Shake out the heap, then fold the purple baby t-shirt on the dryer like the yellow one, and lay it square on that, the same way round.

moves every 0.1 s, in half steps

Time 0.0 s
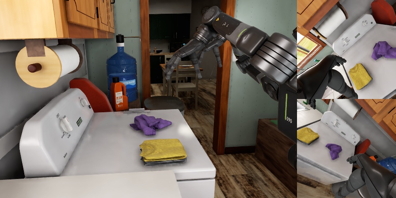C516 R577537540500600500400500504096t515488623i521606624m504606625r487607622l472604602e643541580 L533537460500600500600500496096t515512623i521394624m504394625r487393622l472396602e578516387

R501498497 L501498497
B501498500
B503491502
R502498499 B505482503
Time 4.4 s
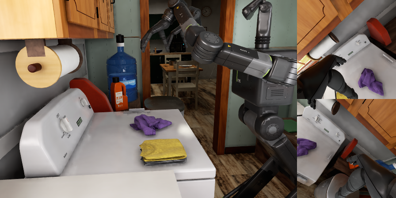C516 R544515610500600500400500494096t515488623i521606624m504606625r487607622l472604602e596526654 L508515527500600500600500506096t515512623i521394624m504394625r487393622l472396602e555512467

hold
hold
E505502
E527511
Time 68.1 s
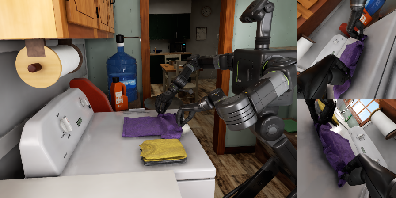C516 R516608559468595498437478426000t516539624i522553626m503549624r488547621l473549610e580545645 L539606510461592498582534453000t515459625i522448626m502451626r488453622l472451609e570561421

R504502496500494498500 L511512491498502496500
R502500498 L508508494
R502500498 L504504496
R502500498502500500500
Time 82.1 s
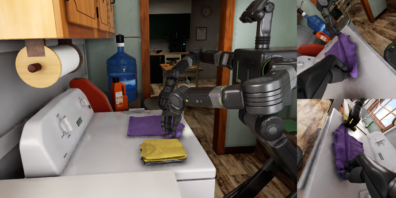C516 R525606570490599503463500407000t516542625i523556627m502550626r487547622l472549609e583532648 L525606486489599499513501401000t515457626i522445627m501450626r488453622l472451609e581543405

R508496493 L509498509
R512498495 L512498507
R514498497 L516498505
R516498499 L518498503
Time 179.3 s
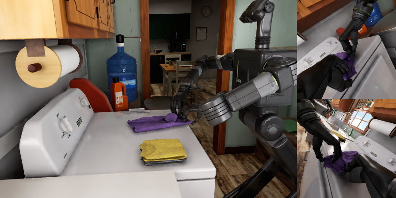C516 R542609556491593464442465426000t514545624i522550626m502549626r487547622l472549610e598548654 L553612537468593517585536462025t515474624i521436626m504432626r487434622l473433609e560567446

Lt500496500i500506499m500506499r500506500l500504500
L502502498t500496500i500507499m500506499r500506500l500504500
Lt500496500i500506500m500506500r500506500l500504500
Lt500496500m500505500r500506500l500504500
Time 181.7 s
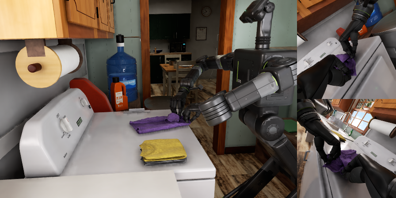C516 R542609556491593464442465426000t514545624i522550626m502549626r487547622l472549610e598548654 L553612538468593517585536462000t516461625i522447626m504444623r488451620l472449609e560567446

hold
L498502500
hold
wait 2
L498496496
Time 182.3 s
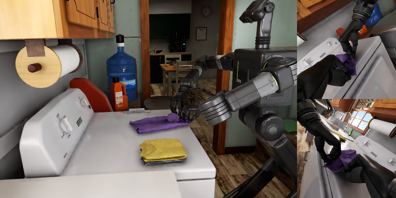C516 R542609556491593464442465426000t514545624i522550626m502549626r487547622l472549610e598548654 L553612538468593517585536462000t516461625i522447626m504444623r488451620l472450609e560567447

L496492496
L496488496t504462480
L496488496
L496486494
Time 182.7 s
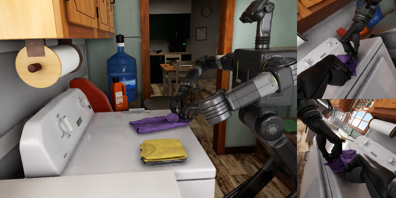C516 R542609556491593464442465426000t514545624i522550626m502549626r487547622l472549610e598548654 L552610538469593517585536462000t516460625i522447626m504444624r488452620l472450609e560566446

L496486494
hold
hold
hold
R500496498 L500498498
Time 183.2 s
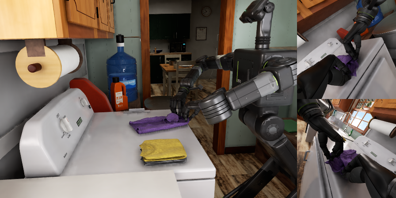C516 R542609556491593464442465426000t514545624i522550626m502549626r487547622l472549610e598548654 L551609537469593517585536462000t516460625i522447626m504444624r488452620l472450609e560565445

R500490498502498500500 L500490496500496498500e496492504
R498482496504496500500 L496482494502492496500e496490506
R496474496506494500500 L494474494502490494500e496490506
R494468496506494500500 L493468492502486492500e494490504
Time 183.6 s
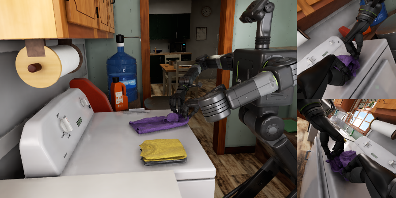C516 R541605556492594466445468423000t514545624i522550626m502549626r487547622l472549610e597546654 L550605536471594516589533468000t516460625i522447626m504444624r488452620l472450609e559564445

R494462496508492500500e490478497 L491462489502486492500e494486504
R494462498508492500500 L491462489502486492500e496488506
R494468498506494498500 L493470490502488492500e496488502
R496478496504496498500 L496478494502490494500
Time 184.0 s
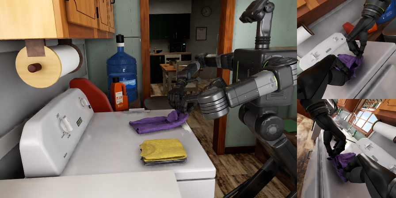C516 R539598556494595471448472419000t514545624i522550626m502549626r487547622l472549610e595542654 L548598534475596516593528477000t515460625i522447626m504444624r488452620l472450609e558561446

R500488496502498500500 L498488496
hold
L500498498
hold
R500498498t506534481r500501500l500501500
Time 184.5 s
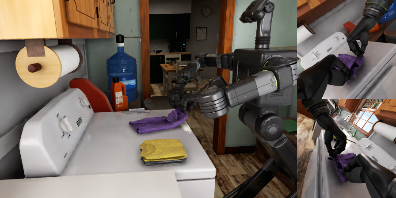C516 R539597556494596471449472419000t514545624i522550626m502549626r487547622l472549610e595542654 L548597534475596515594528479000t515460625i522447626m504444624r488452620l472450609e558560446

R500498500498500502500t504521490i498492497m502497497r499508501l499506501
R500498500496502504500t502493500i499508500m502513500r499519501l498517501
R502500502494502508500t502479501i501522500m501521500r498527500l499524500
R502500502493504510500t502470501i499519499m501520500r500520499l502522499
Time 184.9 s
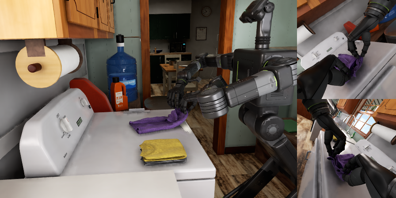C516 R539597557490594468449467420017t515533625i522565626m503566626r486570623l470570610e596542655 L548597534475596515594528479000t515460625i522447626m504444624r488452620l472450609e558560446

R502500504491504511500t500476500i499518499m501514500r502511499l502513499
R502500504489504511500t499489499i499508499m501508499r502504499l502506499
R500502506489504513500
R500502504489504513500m500501500r500501500
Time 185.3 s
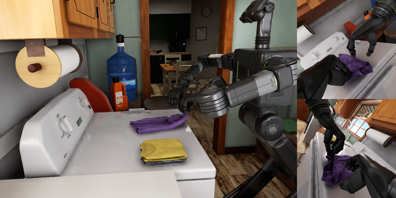C516 R538598558480590461450457425045t515517624i521576625m504576625r488576621l473579609e601543656 L548597534475596515594528479000t515460625i522447626m504444624r488452620l472450609e558560446

R502502504489504513500
R502502504489504513500t500501500
R502502504489504511500
R500500502491504509500e516514503 Le502500502
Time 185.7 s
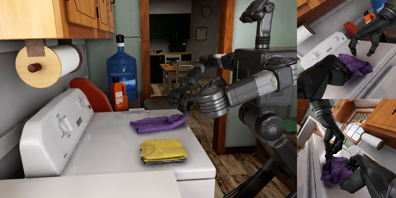C516 R538598559471584455452447430044t515517624i521577625m504576625r488577622l473579609e604544657 L548597534475596515594528479000t515460625i522447626m504444624r488452620l472450609e558560446

R500500502494504508500
R502502500496502506500e514516501 Le502500502
hold
hold
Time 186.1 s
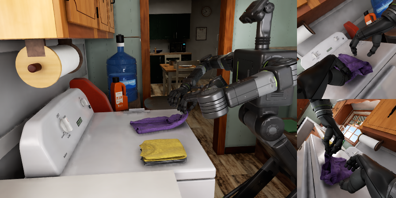C516 R538598559468582453453443432044t515517624i521577625m504576625r488577622l473579609e607547658 L548597534475596515594528479000t515460625i522447626m504444624r488452620l472450609e558561446

hold
R500498496500500500500
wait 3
Rm500499500r500499500
R504498496502500498500t500504501i500496501m500495500r500495500l500495500e504508500 Le502500502
R508498494506498494500r500495500e506512500 Le502500502
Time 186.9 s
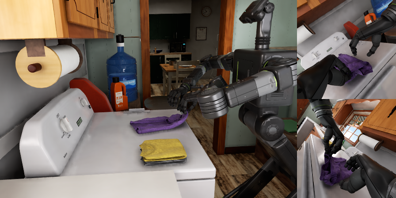C516 R538598559468583453453443432042t515518624i521576625m504574625r488575622l473578609e607547658 L548597534475596515594528479000t515460625i522447626m504444624r488452620l472450609e558561446

R512498493513496491500t500504500i500495500r500496500l500496500e504506500
R514498493515496487500t500504499m500498499e496504498
R515502491517496485500t501509498i500495499m500497499
R515504491519496483500t500501500i500499500m501500500
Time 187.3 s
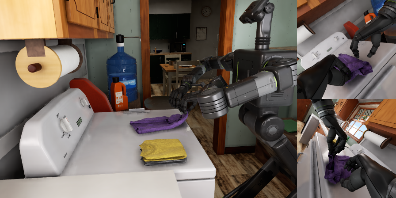C516 R541599559477589461451455425030t515525624i521570625m504570625r488571622l473574609e606549657 L548597534475596515594528479000t515460625i522447626m504444624r488452620l472450609e558561446

R513506491521494483500t500498501i500501500m500501501
R511510489521494483500
R507512488521494483500
R507516488519494483500
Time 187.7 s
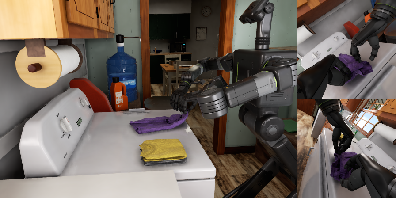C516 R544602557490596475450474418033t515523625i521571625m504571626r488571622l473574609e600551655 L548597534475596515594528479000t515460625i522447626m504444624r488452620l472450609e557561446

R505524490515496487500
R504532492510498493500
R502534494504500496500
R502532494
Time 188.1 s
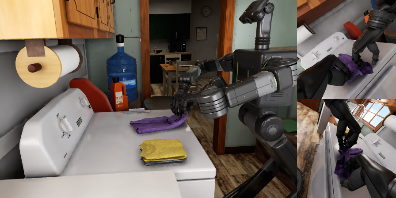C516 R545608556498598482450484415033t515523625i521571625m504571626r488571622l473574609e595554652 L548597534475596515594528479000t515460625i522447626m504444624r488452620l472450609e557561446

R502520496
hold
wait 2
Rt500501500m500499500r500499500
Rt500505500i500496500m500495500r500495500l500495500
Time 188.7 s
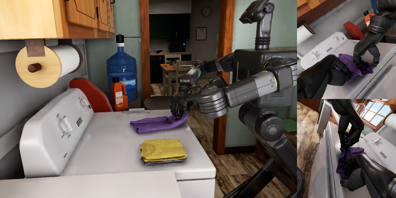C516 R545611556498598482449484415032t515524625i521571625m504570625r488571622l473573609e595555652 L548597534475596515594528479000t515460625i522447626m504444624r488452620l472450609e557561446

Rm500495500r500495500
Rt500505500i500496500m500495500r500495500l500495500
Rt500505500i500495500m500495500r500495500l500495500
Rm500495500r500495500l500495500
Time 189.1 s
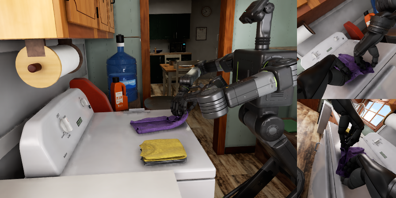C516 R545611556498598482449484415019t516530625i521565625m504564626r488564622l472566609e595555652 L548597534475596515594528479000t515460625i522447626m504444624r488452620l472450609e557561446

Rt499504500i500495500m500494500r500495500l500495500
Rt499505500i500495500m500494500r500495500l500495500
Rt500505500i500495500m500494500r500495500l500495500
Rt500505500i500495500m500494500r500495500l500495500
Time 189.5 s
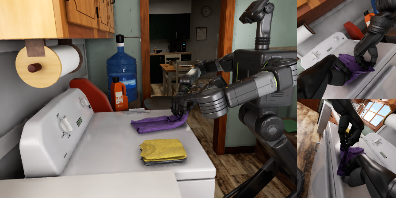C516 R545611556498598482449483415008t515536625i521559625m504557626r488557622l472560609e595555652 L548597534475596515594528479000t515460625i522447626m504444624r488452620l472450609e557561446

Rt500505500i500495500m500494500r500495500l500495500
Rt500505500i500495500m500494500r500495500l500495500
Rt500506500i500494500m500493499r500495500l500495500
Rt500507499i500494499m500493499r500494500l500494500
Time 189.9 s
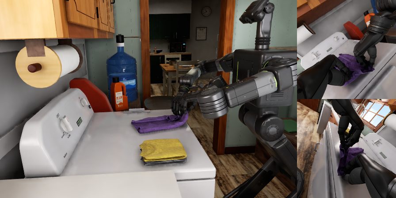C516 R545610556497598482450483415000t515539626i521554626m503552626r488551622l472553609e595555652 L548597534475596515594528479000t515460625i522447626m504444624r488452620l472450609e557561446

Rt500508499i500493499m500498499
Rt500512496i499493498m501495498l501497500
Rt502526489i498486494m501491495
Rt504538480i498479490m502487493
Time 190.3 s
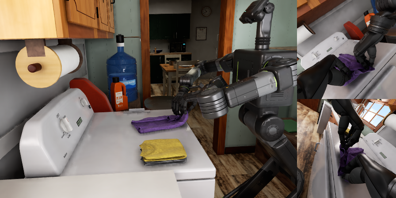C516 R545610556497598482450483415000t515540625i520553626m503551626r488547622l473549610e595555652 L548597534475596515594528479000t515460625i522447626m504444624r488452620l472450609e557561446

Rt505540478i498478489m502487493
hold
hold
R500502498
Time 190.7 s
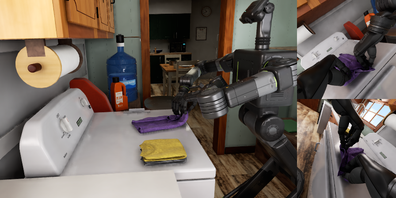C516 R545611556497598482450483415000t515543625i522553626m502550626r488547622l473549609e595555652 L548597534475596515594528479000t515460625i522447626m504444624r488452620l472450609e557561446

hold
R500502498
hold
R500502498
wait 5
R500504498
hold
R500502498m503489494
hold
Rt505536480
hold
hold
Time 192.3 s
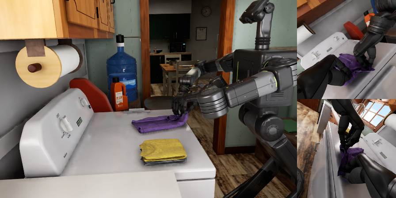C516 R545611556497598482450483415000t515543625i522553626m502550625r488547622l473549609e595556652 L548597534475596515594528479000t515460625i522447626m504444624r488452620l472450609e557561446

R498496500
R494486500498502502500
R490472499496504504500
R490460501494506504500
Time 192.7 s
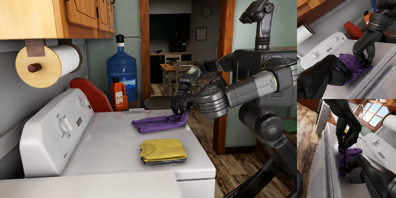C516 R544608556496598481448482416000t515543625i522553626m502550625r488547622l473549609e595555652 L548597534475596515594528479000t515460625i522447626m504444624r488452620l472450609e557561446

R490456501494506504500
R490454501494506506500
R490462501494504504500
R492472500496502504500
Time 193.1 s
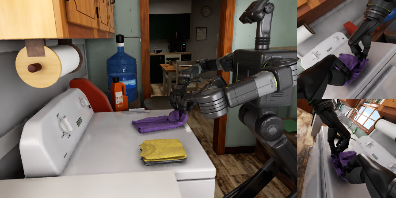C516 R541599556492597476446476419000t515543625i522553626m502550625r488547622l473549609e597552654 L548597534475596515594528479000t515460625i522447626m504444624r488452620l472450609e557561446

R496484500498502502500
hold
hold
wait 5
R498492498 L498492494
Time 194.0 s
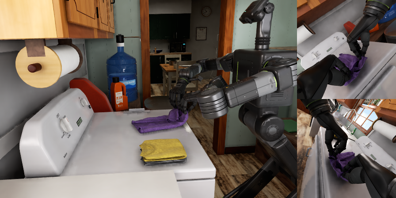C516 R540597557491597475445475420000t515543625i522553626m502550626r488547622l473549609e598551654 L548597534475596515594528479000t515460625i522447626m504444624r488452620l472450609e557561446

R492482496498500498500 L494482492502502498500
R487472491498502496500 L487474487502504496500
R483468489500502494500 L483468483502506494500
R481462487500502492500 L479462481502506494500
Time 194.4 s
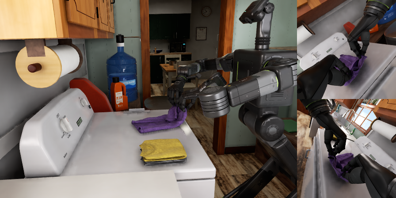C516 R538593556494597475444476421000t515543625i522553626m502550626r488547622l473549609e595551653 L546592532478596517594526477000t515460625i522447626m504444624r488452620l472450609e558557441

R477458485498502492500 L477458481502506494500e506466462
R477458485498504492500 L475460480502506492500e508464462
R477460485500504492500 L475460480504506492500e510468463
R475460484502504492500 L475460478504504492500
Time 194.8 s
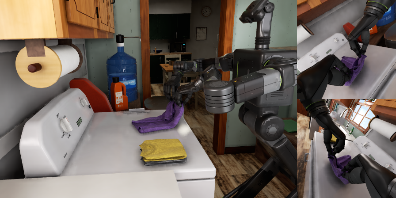C516 R533584553499597474441479422000t515543625i522553626m502550626r488547622l473549609e588550650 L541584529484597520594521473000t515460625i522447626m504444624r488452620l472450609e560551433

R473460484503504490500 L473460478502504492500
R475464484503502490500 L473462480503504490500
R479470487502502492500 L477468483502502492500
R485474489502502496500 L483474485502502494500
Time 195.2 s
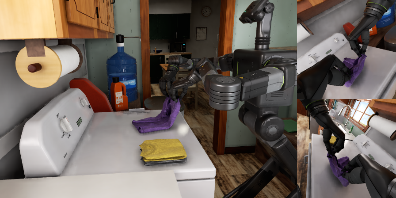C516 R527577550506597476438485423000t515543625i522553626m502550626r488547622l473549609e580549645 L535577525491597522594516471000t515460625i522447626m504444624r488452620l472450609e562546428

R491480491502502498500 L489482489502502496500
R496490494e490492493 L494490494
R500494496e496492498
R502496498500500500500
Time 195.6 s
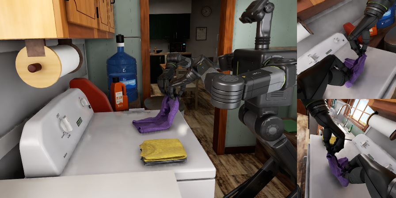C516 R526575549506597477437486423000t515543625i522553626m502550626r488547622l473549609e578548643 L533574523493597523594514470000t515460625i522447626m504444624r488452620l472450609e563545426

hold
hold
hold
L504498498
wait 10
R494498496500500498500 L496498496500500498500
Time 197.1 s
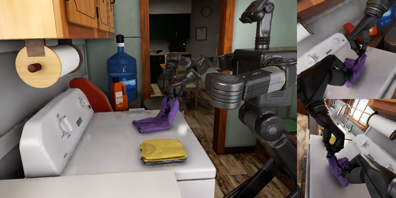C516 R526575549507597477437486423000t515543625i522553626m502550626r488547622l473549609e578548643 L533575524493597523594514470000t515460625i522447626m504444624r488452620l472450609e563545426

R484500493500500494500 L486498493502500494500
R475500490502500492500 L475500490502498492500
R469500486505498490500 L469502486503498490500
R461502486505498490500 L463502486505498490500
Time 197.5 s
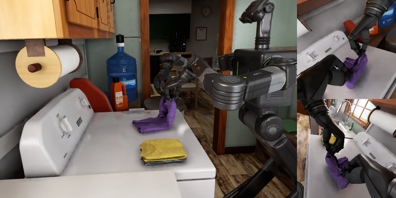C516 R520575547513597479437492423000t515543625i522553626m502550626r488547622l473549609e573548639 L527575522499597525595508472000t515460625i522447626m504444624r488452620l472450609e563545425

R459504485505498488500 L461504484505498488500
R459504485503500488500 L461506486505500488500
R461506486503500488500 L461506486505500488500
R461512486505500490500 L461512486503498490500e500500500
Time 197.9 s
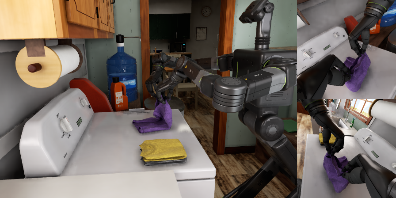C516 R511577544522596481437500422000t515543624i522553626m502550626r488547622l473549609e565549631 L519577519507596528596501472000t515460625i522447626m504444624r488452620l472450609e564546424

R461516486505500490500 L461518486503498490500
R463522486503500490500t505536480 L463522486503500490500
R465526488502500492500 L465524486505500490500
R465526488504500492500 L465524488504500492500
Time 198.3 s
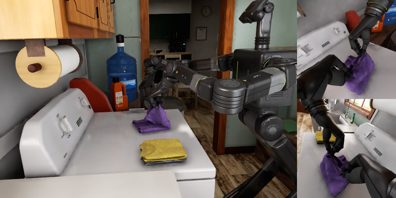C516 R502583542529594484438506422000t515543624i522553626m502550626r488547622l473549609e559550622 L511582516515594530596494472000t515460625i522447626m504444624r488452620l472450609e564548425

R465524488504500492500 L465526488502500492500
R465524488502500492500 L465526488502500492500
R465524488502502492500 L465524488502500492500
R465526488502502492500 L467526488502500492500
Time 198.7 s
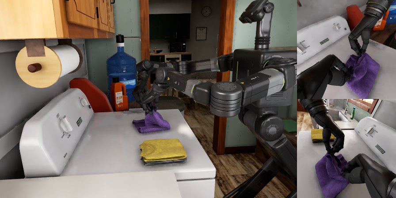C516 R495588539536592486438512422000t515543624i522553626m502550626r488547622l473549609e554551613 L503588514521592532595488472000t515460625i522447626m504444624r488452620l472450609e563551427

R467526488502500492500 L469526488502500492500
R471526490502500492500 L471524490502500492500
R474522492504500494500 L473520490502498492500
R480516493502500496500 L480518493
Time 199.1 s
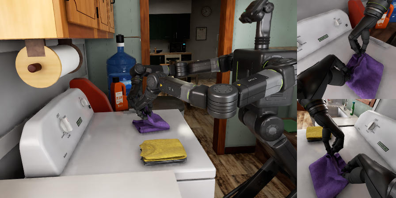C516 R488594537541590488439517423000t515543624i522553626m502550626r488547622l473549609e550552602 L496593512526590534595483472000t515460625i522447626m504444624r488452620l472450609e562554431

R486510495502500498500 L486512493502500498500
R494504498 L494504498
R500500500500500500500 L500498500500500500500
hold
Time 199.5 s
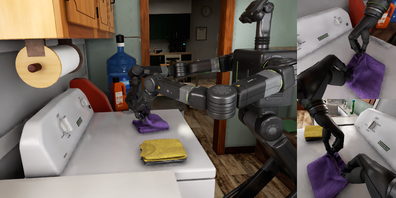C516 R487595537542590488439518423000t515543624i522553626m502550626r488547622l473549609e548552598 L495595511527590534594483472000t515460625i522447626m504444624r488452620l472450609e561555432

R504498500
L502498500
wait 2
R504496502 L502496502
hold
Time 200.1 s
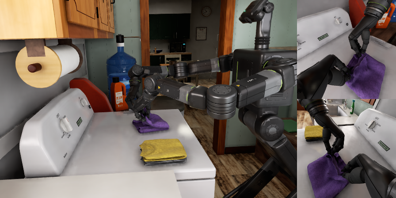C516 R487595537542590488439518423000t515543624i522553626m502550626r488547622l473549609e549552598 L495594512527590534594483472000t515460625i522447626m504444624r488452620l472450609e561555432

hold
hold
hold
R500500498 L498502498
R496504498 L494506496
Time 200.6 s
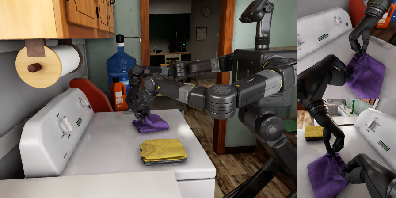C516 R486595537542590488439518423000t515543624i522553626m502550626r488547622l473549609e549552598 L494595511527590534594483472000t515460625i522447626m504444624r488452620l472450609e561555433

R492510496 L490510495
R488512495500502500500 L486512495500502500500
R484516493 L484514493
R482518495500502500500 L482516493500502500500
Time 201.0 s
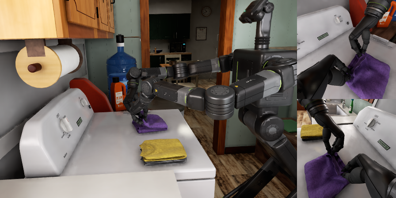C516 R483599536542590487439518423000t515543624i522553626m502550626r488547622l473549609e548552594 L491598510527590534594482471000t515460625i522447626m504444624r488452620l472450609e561556434

R484518493500502502500 L482520495
R486518493 L484520495498500502500
R486518495500500504500 L486518495498500504500
R488514497500500506500 L488516495500500506500e498502506
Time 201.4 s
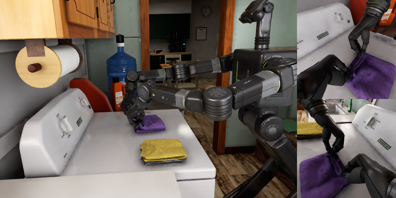C516 R479603535540591487438516424000t515543624i522553626m502550626r488547622l473549609e547553586 L487603509526591533594483470000t515460625i522447626m504444624r488452620l472450609e560558437

R492510498 L490512495500500504500
R496508500 L494506498498500504500
R500504498500500502500
L502500500
